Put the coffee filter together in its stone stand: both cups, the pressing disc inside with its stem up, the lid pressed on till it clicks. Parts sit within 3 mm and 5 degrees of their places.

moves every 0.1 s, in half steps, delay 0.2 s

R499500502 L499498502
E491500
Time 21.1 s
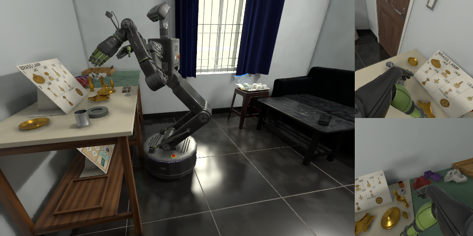C525 R385527627481564426403500525096t515488623i521606624m504606625r487607622l472604602e452547704 L400517482432558546534469589096t515512623i521394624m504394625r487393622l472396602e477544460

E469500
E437500
E403500
E376500
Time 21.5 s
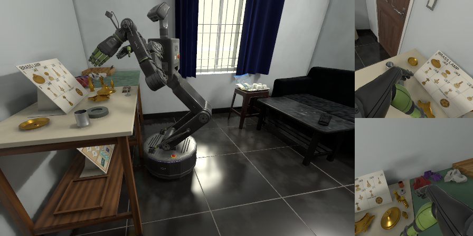C525 R385527627481564426403500525096t515488623i521606624m504606625r487607622l472604602e452547704 L400517482432558546534469589096t515512623i521394624m504394625r487393622l472396602e476544460

E359500
E355500
E363500
R500498502 E384500
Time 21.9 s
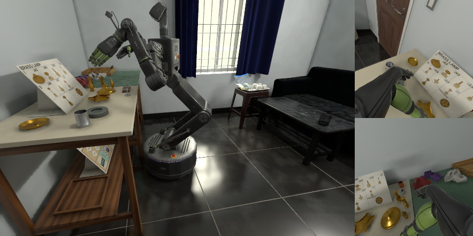C525 R385527627481564426403500525096t515488623i521606624m504606625r487607622l472604602e452547704 L400517482432558546534469589096t515512623i521394624m504394625r487393622l472396602e476544460

E416500
E452500
hold
hold
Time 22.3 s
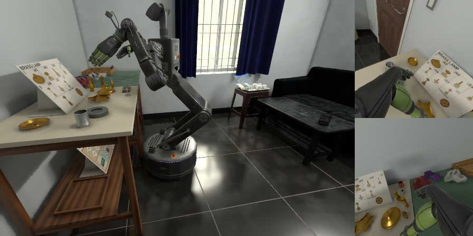C525 R385527627481564426403500525096t515488623i521606624m504606625r487607622l472604602e451547704 L400517482432558546534469589096t515512623i521394624m504394625r487393622l472396602e476544460

hold
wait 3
L501496502
R499488503e500488500 L501488502e500488500
R499472503e500472500 L499472503e500472500
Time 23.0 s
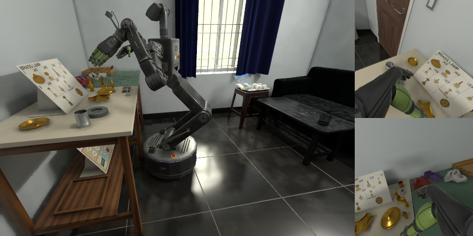C525 R385527627481564426403500525096t515488623i521606624m504606625r487607622l472604602e451547704 L400517482433558546534469589096t515512623i521394624m504394625r487393622l472396602e476544460

R498456501e497458499 L498456501e497458499
R500448500e495452499 L498446501e494450497
R500448500e496452500 L499446503e494450497
R499452503e498456501 L499452503e499454498
